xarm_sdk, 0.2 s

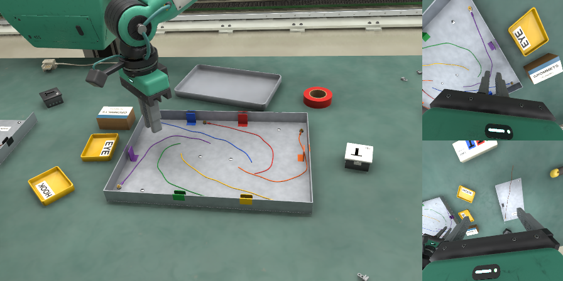R 567 113 219, 0 0 -100, 0 -100 0, 110. L 438 387 50, 1 0 -100, -62 -79 -1, 14. Camera 1012 694 490, -75 -25 -61, -25 96 -8
right.set_servo_cartesian([566.9, 113.4, 219.1, 179.9, 0.1, 0.0])
right.set_gripper_position(850)
left.set_servo_cartesian([437.9, 386.7, 50.2, -179.6, -0.3, -38.0])
left.set_gripper_position(108)

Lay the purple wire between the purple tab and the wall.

right.set_servo_cartesian([566.9, 113.5, 219.1, 180.0, 0.1, 0.0])
left.set_servo_cartesian([440.2, 386.8, 38.1, -179.7, -0.3, -37.7])
